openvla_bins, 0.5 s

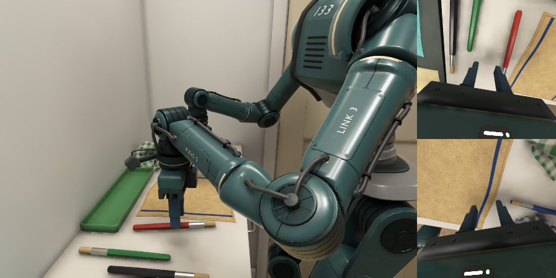R -36 71 929, 0 95 32, -38 -30 88, 42. L -68 167 608, 0 95 32, 8 -32 94, 35. Base. Camera 1208, 0 -95 -32

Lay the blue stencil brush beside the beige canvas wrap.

127 114 155 128 72 108 75 126 128 137 126 123 126 82 128 128 128
